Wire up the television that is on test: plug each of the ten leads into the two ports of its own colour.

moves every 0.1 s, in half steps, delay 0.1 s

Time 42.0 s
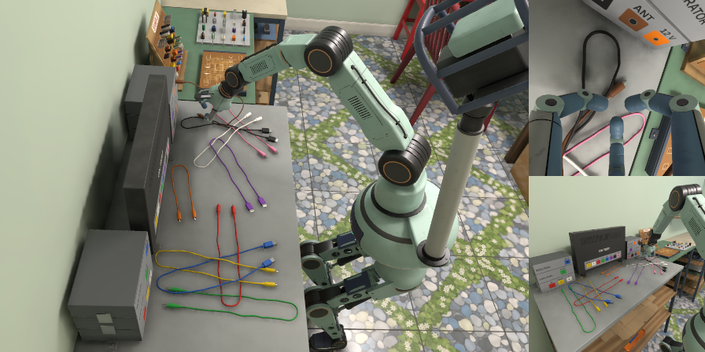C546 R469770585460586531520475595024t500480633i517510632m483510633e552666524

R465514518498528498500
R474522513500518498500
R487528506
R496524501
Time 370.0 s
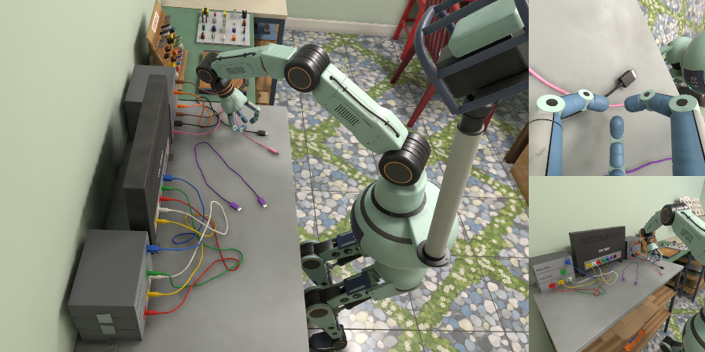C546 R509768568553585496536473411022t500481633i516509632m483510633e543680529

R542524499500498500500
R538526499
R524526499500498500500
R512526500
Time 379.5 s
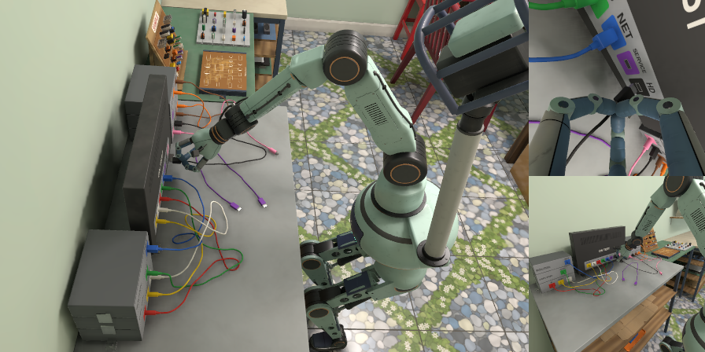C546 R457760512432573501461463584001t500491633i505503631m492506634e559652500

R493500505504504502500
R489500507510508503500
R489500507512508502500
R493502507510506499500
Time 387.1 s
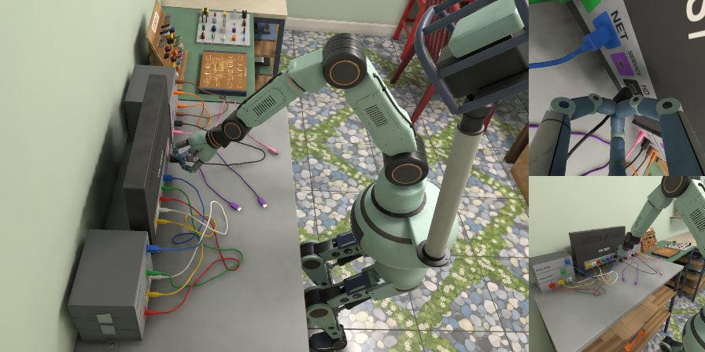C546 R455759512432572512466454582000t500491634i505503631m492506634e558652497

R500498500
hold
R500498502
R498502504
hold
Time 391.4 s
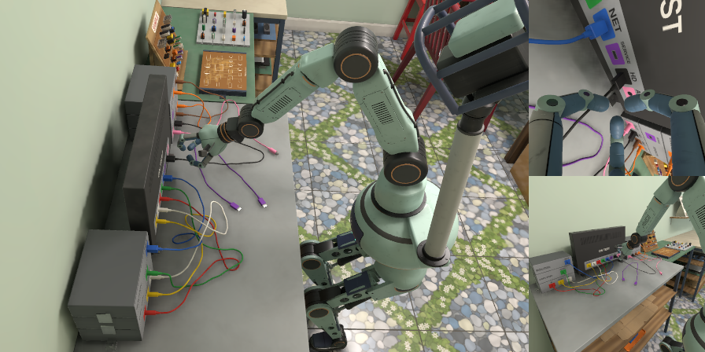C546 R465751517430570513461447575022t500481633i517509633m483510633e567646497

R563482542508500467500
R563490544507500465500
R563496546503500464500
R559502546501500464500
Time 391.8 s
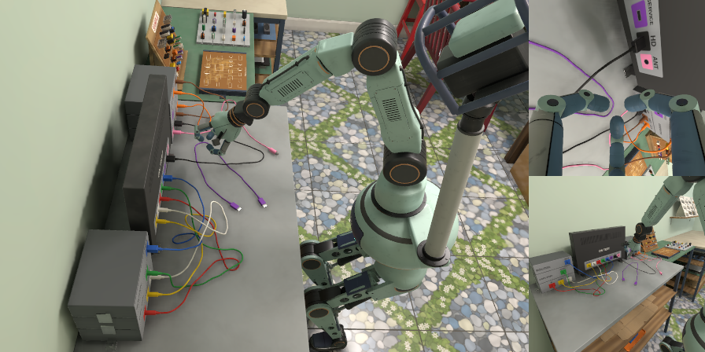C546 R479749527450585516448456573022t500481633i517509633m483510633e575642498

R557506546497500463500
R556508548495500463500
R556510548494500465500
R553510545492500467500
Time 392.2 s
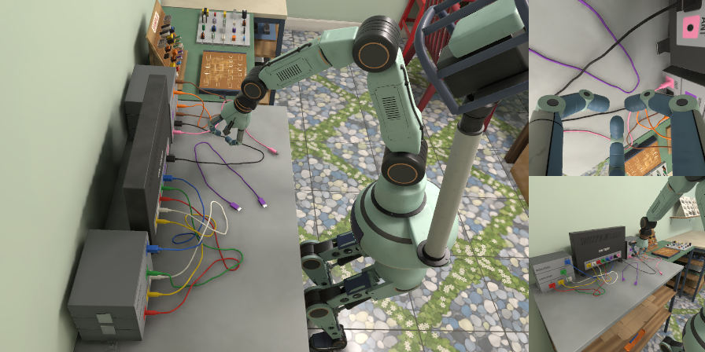C546 R492751536474596512438474574022t500481633i517509633m483510633e575642501

R551512543488500466500
R549514541486500466500
R547516540484500468500
R547518540482500469500
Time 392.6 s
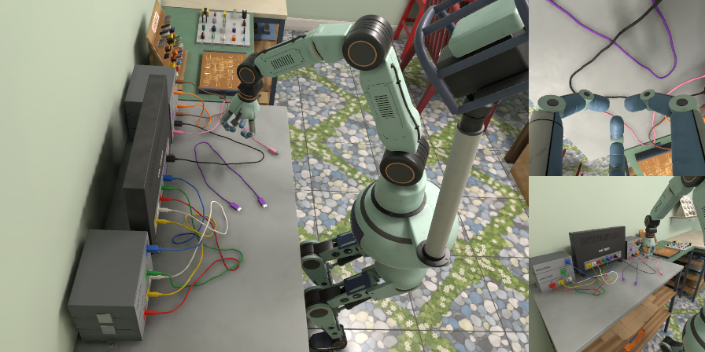C546 R503754544495600502434495575022t500481633i517509633m483510633e570645507

R546518536481500471500
R544518534479500473500
R542522532477500475500
R540524531475500475500
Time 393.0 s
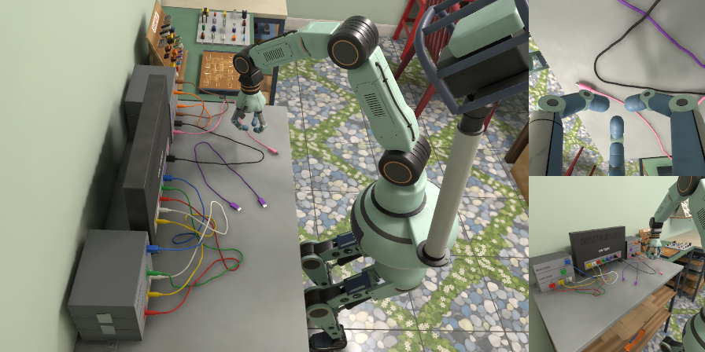C546 R513758551516598486436521574022t500481633i517509633m483510633e563652517

R535528527475500477500
R531532522474498479500
R527536513472496480500
R521540509474496483500
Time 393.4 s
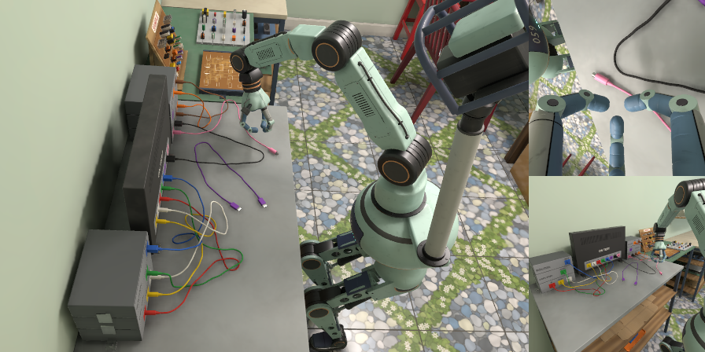C546 R520764556532589467440545566022t500481633i517509633m483510633e556663528

R512526503483498490500
hold
hold
hold
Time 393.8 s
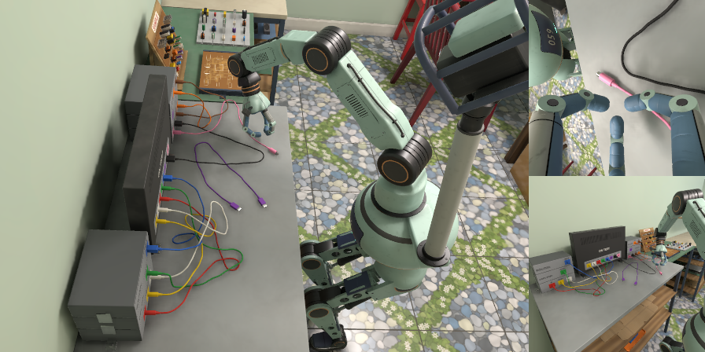C546 R522767556536585461442553561022t500481633i517509633m483510633e554668532

R510512487t500501500i499500500m501499500
R518524472500502498500t500502499i497498498m503498498
R522526467t500503500i497498500m503498500
R522526471500502500500t500502499i497499499m503498498
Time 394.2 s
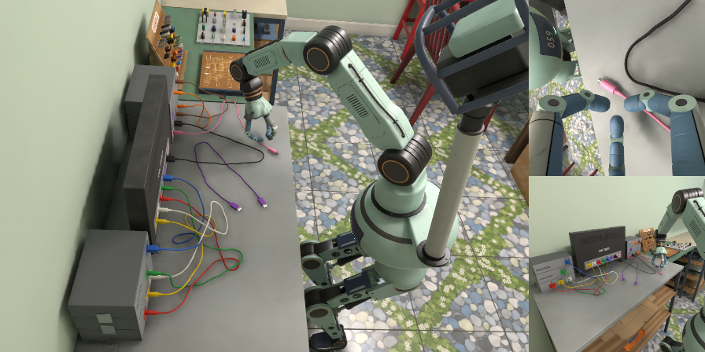C546 R525771551536585461443553562018t500483632i515508632m485508632e554666530

R515524480t500502501i499500501m501499501
R505524491t500501499i498499499m502499499
R501520496t500499501i501500501m499501501
R500514498t500500501i500500501m500500501
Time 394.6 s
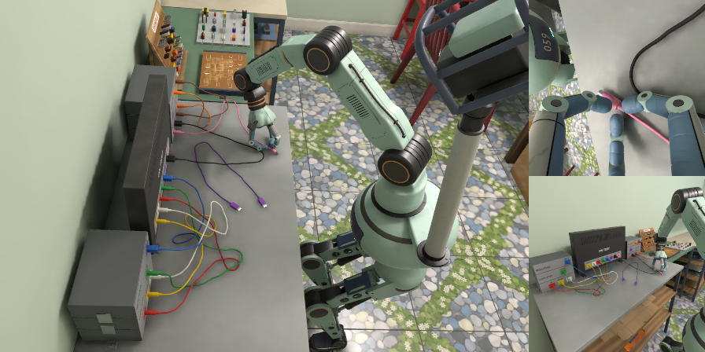C546 R527776548536585461443553562014t500485632i513507632m487507632e553667530

Rt500500501
R502504500
hold
hold
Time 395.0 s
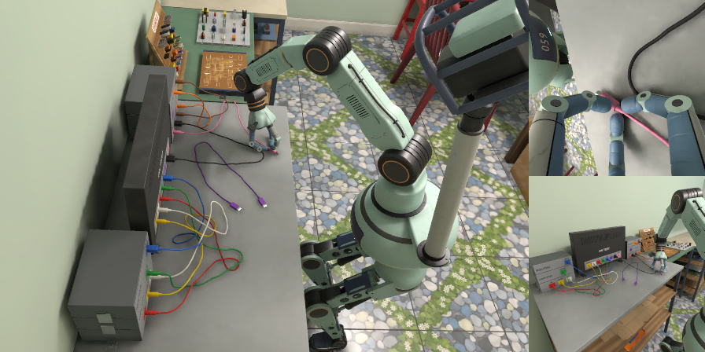C546 R527777548535585461443553562015t500484633i513507632m487508633e553667530

R498504498
R497502496i496498501m505497500
hold
Ri496498501
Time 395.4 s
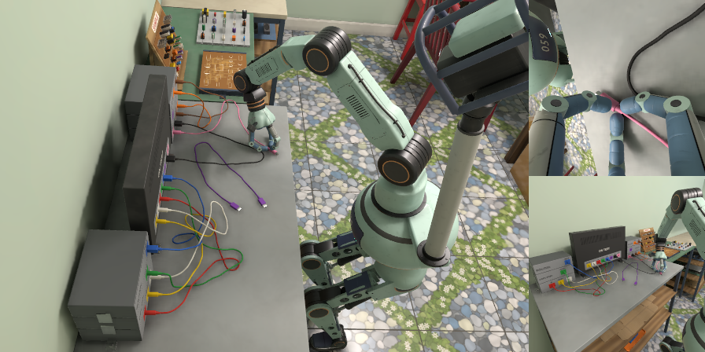C546 R527777548535585461443553562011t500484633i511506633m489506633e553667530

Ri495498500m501500499
Ri495498500m500500499
Rt500502499i497499498m503498498
Rt500504498i495498496m506496497
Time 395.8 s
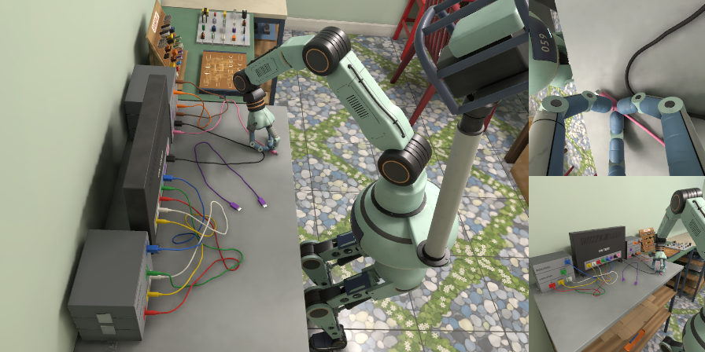C546 R526777548536585461443553562008t500485633i508504634m490505633e553667529

Rm507496496
Ri495498496
Rt500502499
R502500500
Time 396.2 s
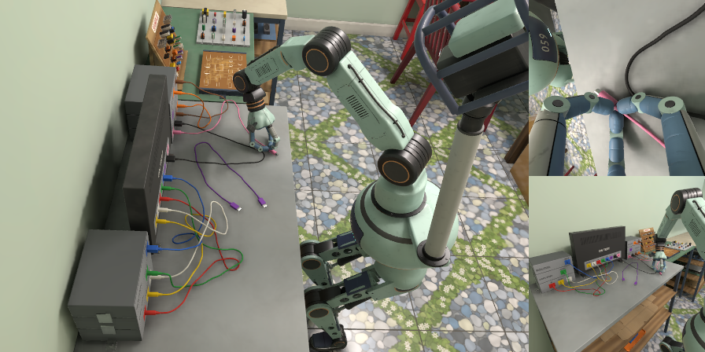C546 R527777548536585461443553562006t500487631i509504633m491505633e553667530

R502494500
R500488500
R500480500t500500501i496499497m505499497
R500474500
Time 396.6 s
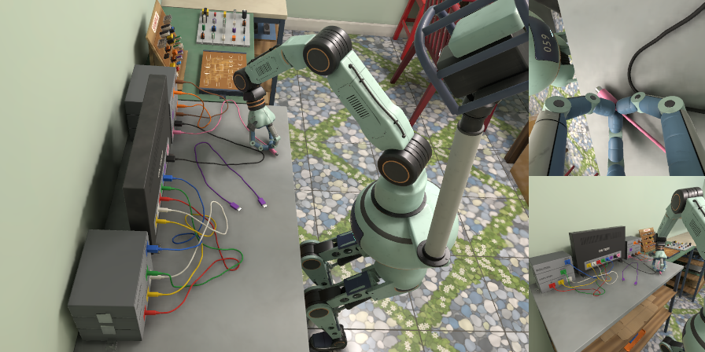C546 R527774548536585461443553562004t500489630i509503633m491503633e554666529

R500468500
R500464500
R500460500
R500460500
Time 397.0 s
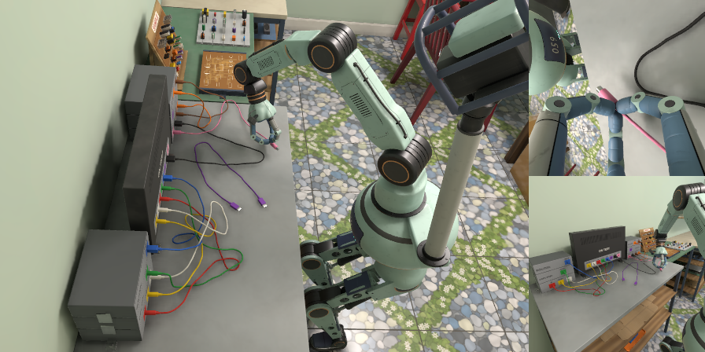C546 R527766548536585461443553562004t500489631i509503633m491503633e557662527

R500476500
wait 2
R500500500
hold
R498494500501508504500t500502500i493498496m507498496
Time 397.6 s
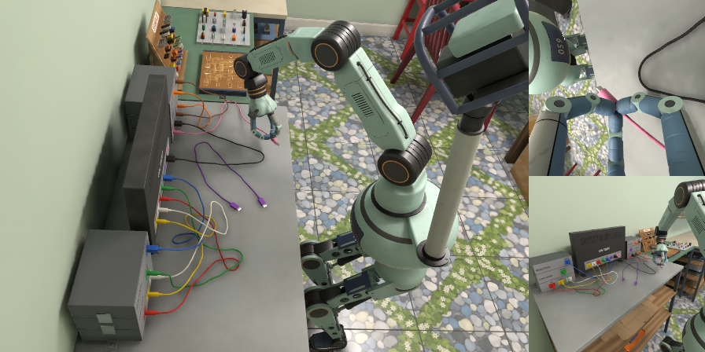C546 R527763548536585461443553562004t500489631i509503633m491503633e558660526

R494482497505522509500t500503499i491497494m509497494
R490476497506530513500
R487478494506532515500t500502499i490497494m510496494
R481482492504534515500
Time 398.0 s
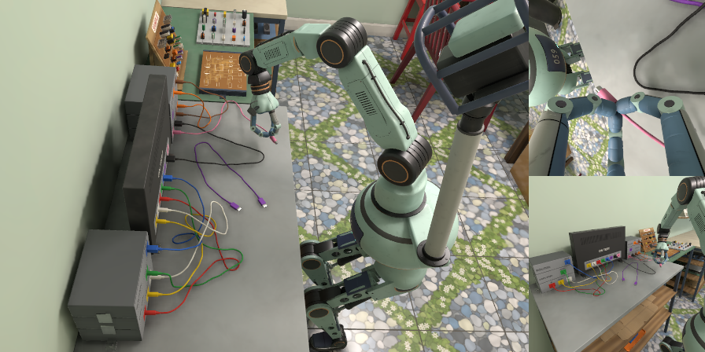C546 R524759547520589459452546575002t500491630i509502633m492502633e563655524

R479484491502534514500i490497494
R477486489502534514500t500502499
R475486489502534512500
R473488489500534512500
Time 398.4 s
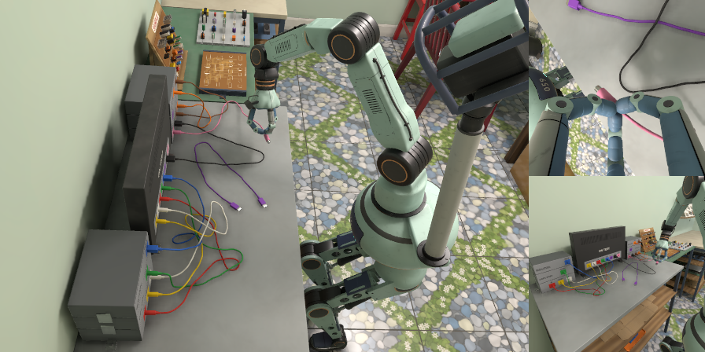C546 R519756544500591458469540586002t500491630i508502633m492502633e568650521

R471490488498536512500
R471492488499536510500m510497493
R470492486499534510500
R468492486499534510500
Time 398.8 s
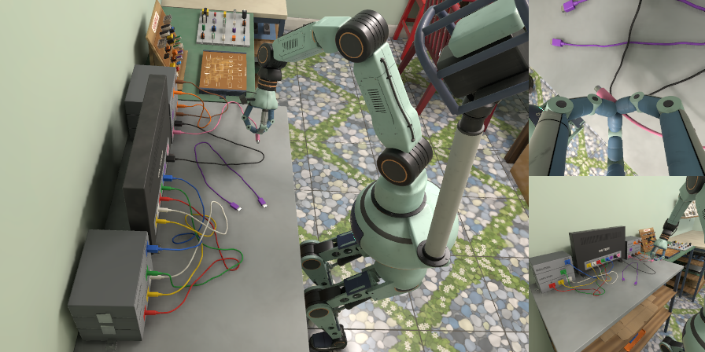C546 R512754542484590459487539591002t500491630i508502633m492502633e572647517

R468492486497536510500
R466492486495536509500
R466494484495534509500
R466496484495534507500
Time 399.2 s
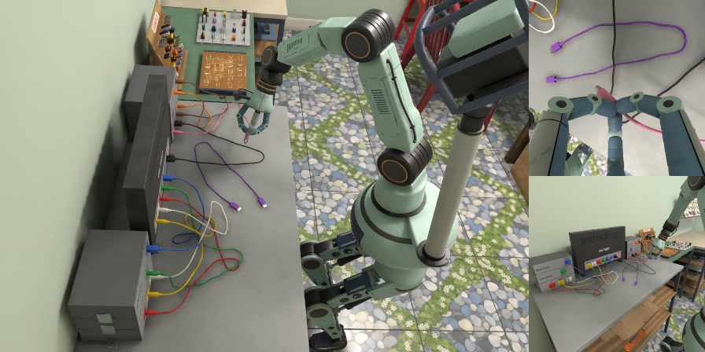C546 R504752539467587463509542590002t500491630i508502633m492502633e574645514

R466496486493536507500
R464496483491536507500
R464496483491534507500
R462496483491534507500
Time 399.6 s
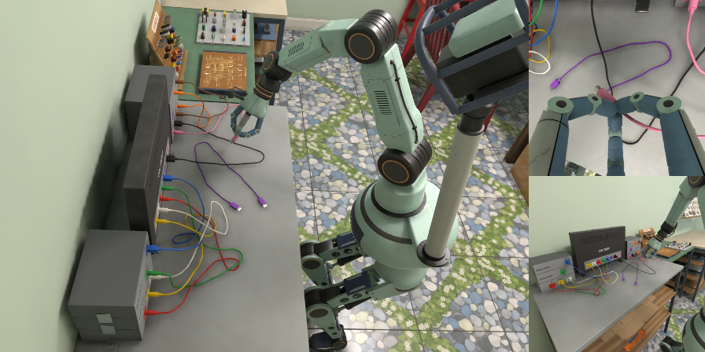C546 R496752535454583469530548582002t500491630i508502633m492502633e574644511

R460496485491536505500
R460498485489536505500
R460500483489534505500
R460502483489532505500
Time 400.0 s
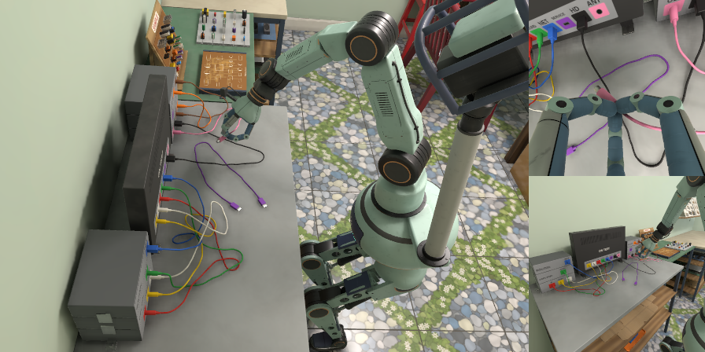C546 R487751532443579476549555567002t500491630i508502633m492502633e573643508

R458500483487534504500
R456502484487534504500
R456504484487534504500
R454506484486534502500
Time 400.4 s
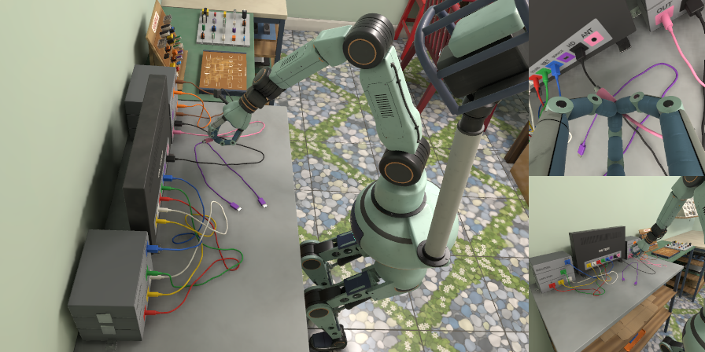C546 R477751528436575484562562547001t500491630i508502633m492502633e571645506

R456508484486532502500
R453512486486532502500
R451516488484534502500
R449526489484534502500
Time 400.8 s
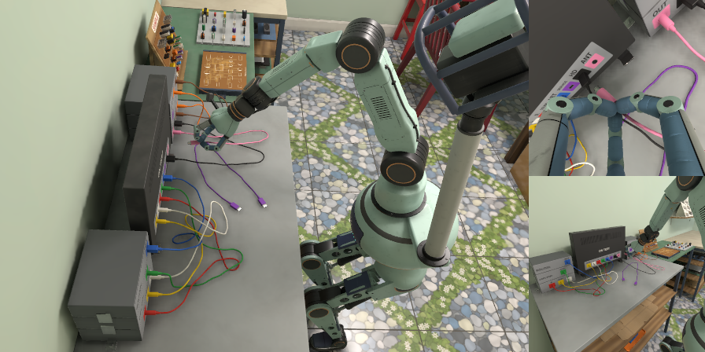C546 R467753525433573492571567523001t500491630i508502633m492502633e565648505

R447532491486530500500
R461528493490522499500t500503499i489497493
R482512498t500504498i488496492m512496492
Rt500503499i489497493m511496493
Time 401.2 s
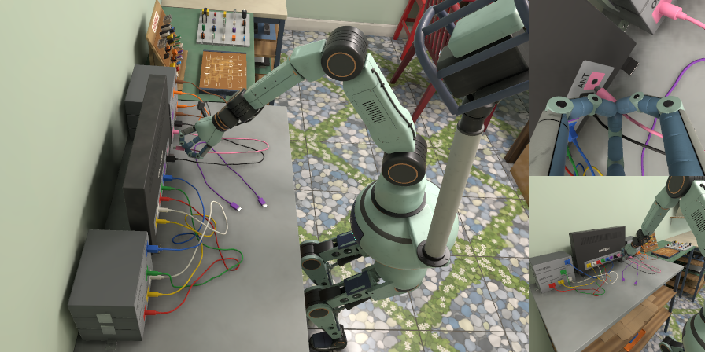C546 R457760523432574498574568502001t500491630i508502633m492502633e558653505

R500498502500502502500i490497493
hold
hold
Ri489497493
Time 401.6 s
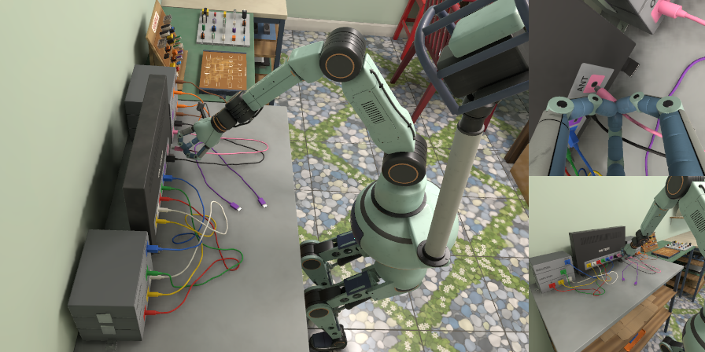C546 R457759524432573499573568501001t500491630i508502633m492502634e558653505

hold
hold
hold
hold
hold
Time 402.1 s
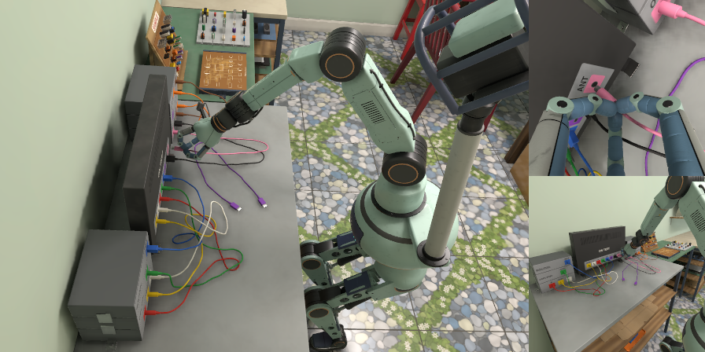C546 R457759524432573499573568501001t500491631i508502634m492502634e558653505

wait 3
R494500501500498498500
R488500502
R490504501
R492506497
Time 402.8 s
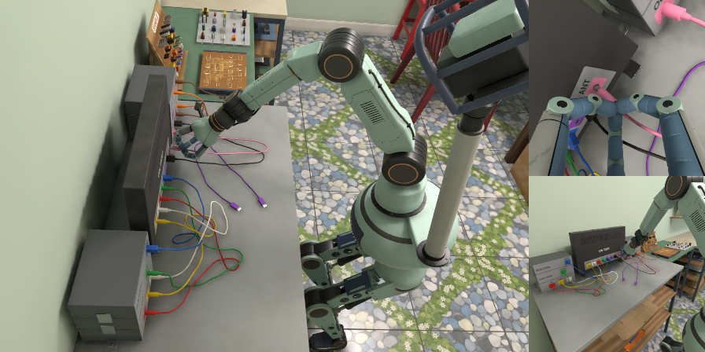C546 R455760524432574498574568502001t500491631i508502634m492502634e557654505

R493506495
R495506495
R494502497502500502500
R494496499501500506500
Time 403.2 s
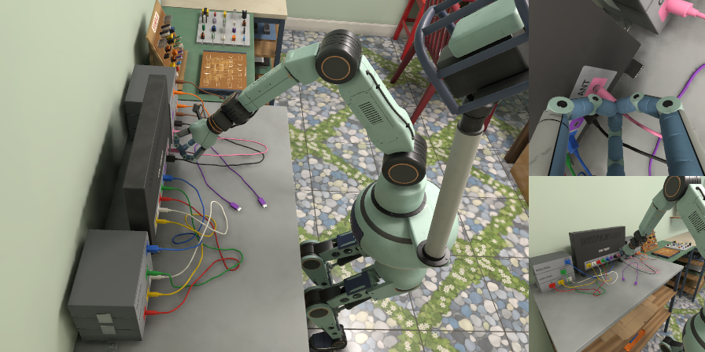C546 R454761523431573499573569502001t500492631i508502634m492502634e556655505

R492492499499500508500t500503498i489496492
R490490499499500508500t500504498i488495491m513495491
R492492499t500505497i487495490m514494490
Ri486494490
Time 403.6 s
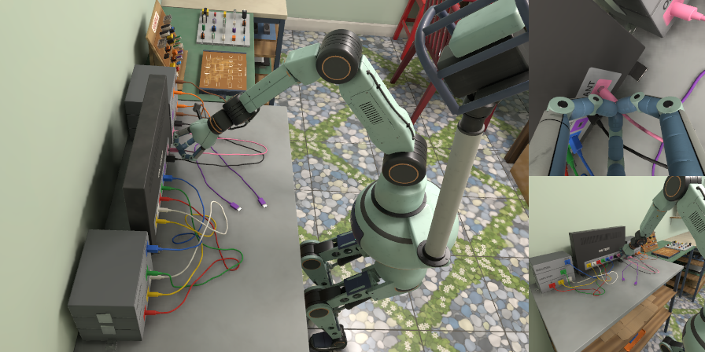C546 R453759523429570499570571502001t500492631i508503634m492503634e556655505

hold
Rm514493489
R494500497t500506495i484493487m516492487
R490500497499498506500t500509493i480491483m520490483
R486502496498498512500t500510493i480490482m520490482
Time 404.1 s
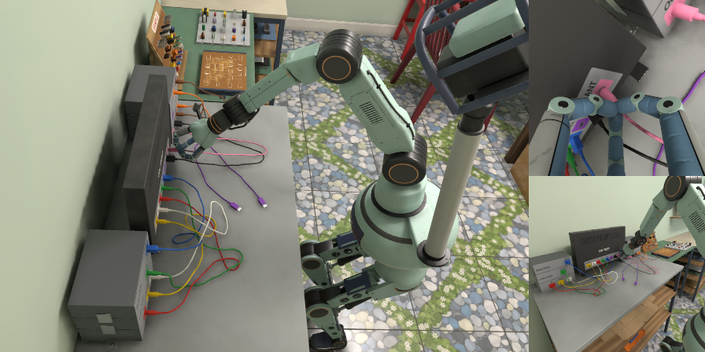C546 R453759523427568498568573502000t500493630i508503634m492503634e556655505

R480500499500500514500
R476500499501500510500i479490482
R472498498i479489482m521489482
R476498499
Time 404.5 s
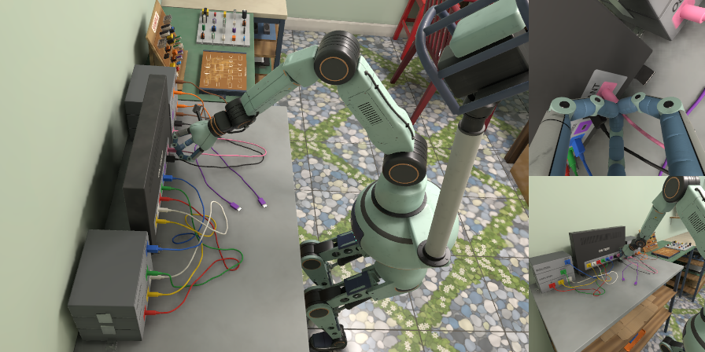C546 R451759523423564498564577502000t500494630i508504634m492504634e555656505

R476500497
hold
hold
R488502498t500505496i483490486m517490486
R498500498t500502498i486492490m514491490
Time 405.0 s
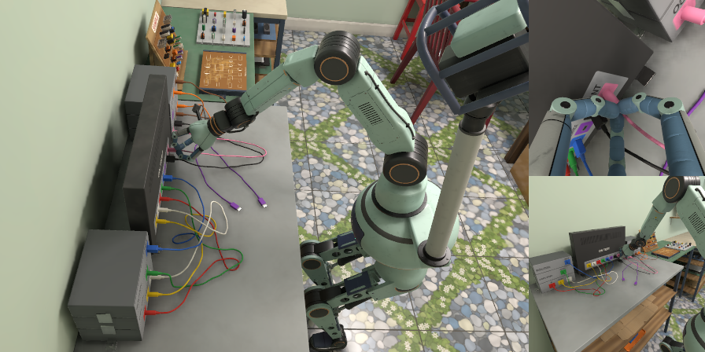C546 R451759523423564498564577502000t500495630i508505634m492505634e555656505

R502500498500500502500t500501499i488493492m512493492
R504500499t500501499i489494492m511494492
R504500499t500499500i493498495m507498495
R504500499t500493501i501503497m498503497
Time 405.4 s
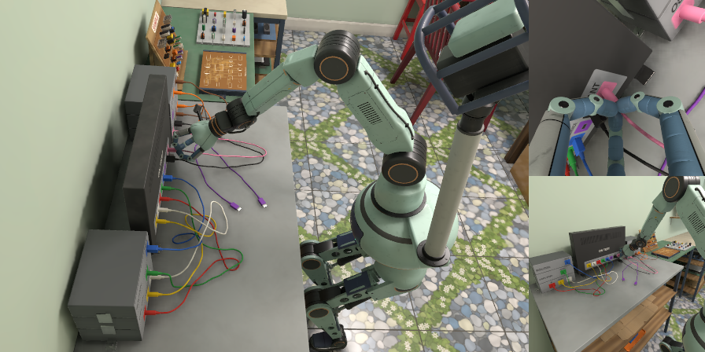C546 R452759523423564498564577502001t500492631i509502634m492502634e555655505

R506498499t500489502i507507499m492507499
R508498499i508507499m491508499
R508498499t500494501i508507500m490507501
R506496501i504503500m492505500
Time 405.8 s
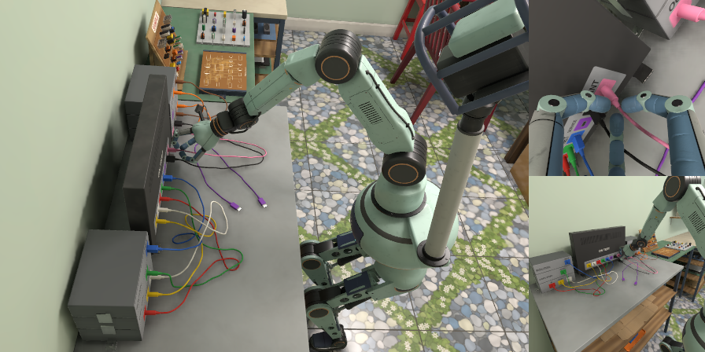C546 R453759523423563498563577502022t500481633i516510633m484509632e556655505

R508490501i501501500
R514484500502498500500
R518478498510488501500
R521472497518478504500m500500501
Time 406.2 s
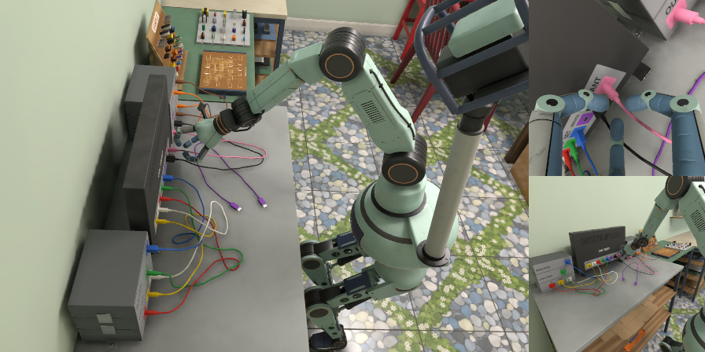C546 R456755523422563497563578507025t500481633i517510633m480512632e559652505

R521476497522472505500m503498501
R519480494524470505500
R517486494524472503500m503498500
R515488492522472503500
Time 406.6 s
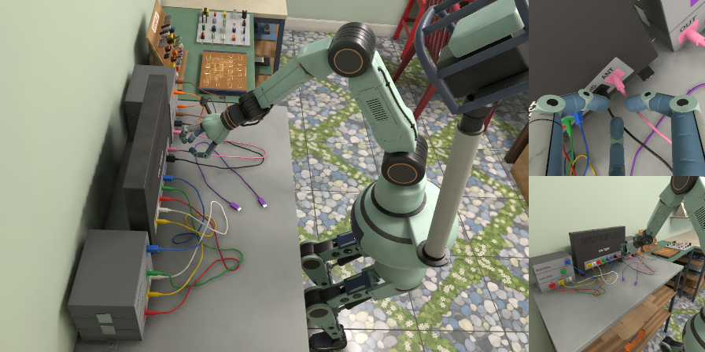C546 R460751522421561492556576534023t500481633i517510633m483510633e564649505

R513490492522470503500
R515494492522470503500
R515494492520472505500
R513496492520470505500
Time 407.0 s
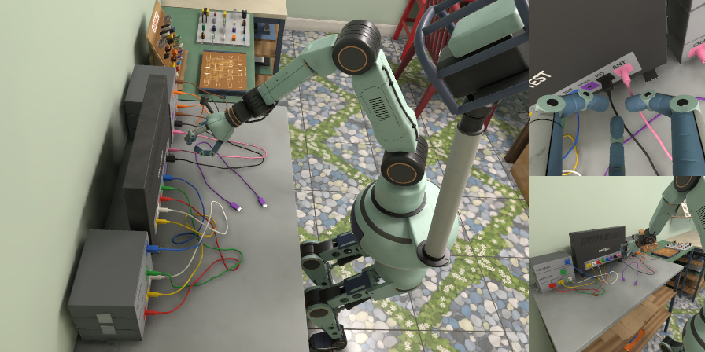C546 R464749519422561484541569559023t500481633i517510633m483510633e566647505

R511496491522470505500
R511498491522470505500
R513500490520470505500
R511500489520470505500
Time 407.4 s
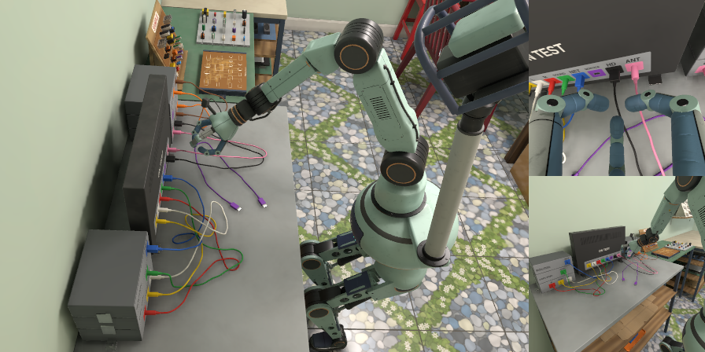C546 R467749517424561477525560576023t500481633i517510633m483510633e567647506

R511500491520470505500
R511500491520470505500
R511500489518470504500
R511502489517468506500
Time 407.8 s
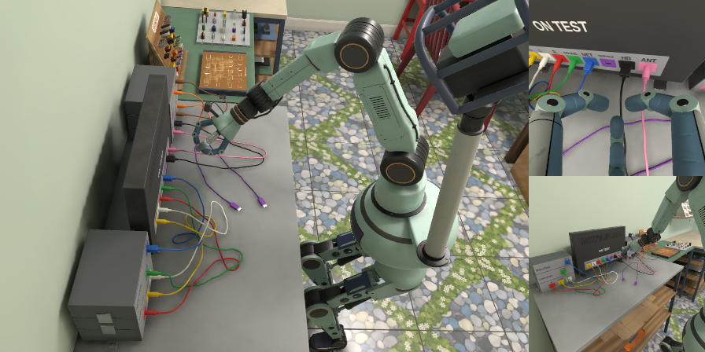C546 R470749514428562468501547588023t500481633i517510633m483510633e567647506

R509502491517468506500
R509502491517468506500
R509502489517468506500
R509502489517470506500
